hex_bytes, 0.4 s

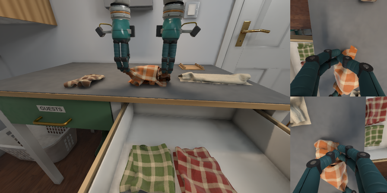R 80 88 382, -1 100 0, -19 0 -98, 0, tips 0 -5 146, 12 5 147, -12 5 148. L -75 88 394, 0 100 1, 10 -1 100, 0, tips 0 4 142, 12 -4 143, -12 -6 144. Base. Head 5 28. Camera 339, 0 47 88, 100 0 0

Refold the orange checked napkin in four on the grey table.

85C804649801800799FFF8008008008008008008008008008587FD6427F97FD7D9FFF800800800800800800800800800800800800800800
